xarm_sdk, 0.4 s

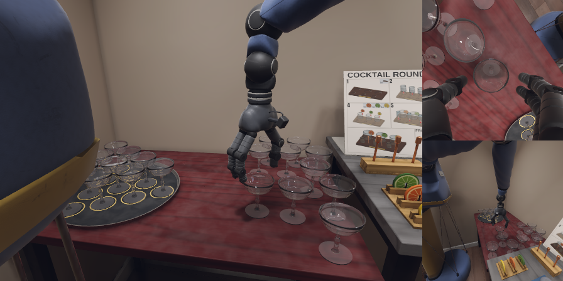R 614 -303 145, -1 0 -100, -71 71 1, 104, tips 0 -64 177, 15 63 178, -15 62 178. Camera -13 -315 446, 92 20 -34, 20 -98 -3
arm.set_servo_cartesian([613.9, -302.6, 145.2, 179.7, -0.2, -135.2])
arm.set_gripper_position(579)
arm.move_thumb(0.0, -63.7, 176.8)
arm.move_index(15.2, 62.7, 178.3)
arm.move_middle(-15.2, 62.3, 178.1)

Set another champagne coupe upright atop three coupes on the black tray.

arm.set_servo_cartesian([615.0, -305.9, 143.3, 180.3, -0.1, -135.1])
arm.set_gripper_position(581)
arm.move_thumb(0.0, -64.4, 176.7)
arm.move_index(15.2, 63.0, 178.2)
arm.move_middle(-15.2, 62.5, 178.1)
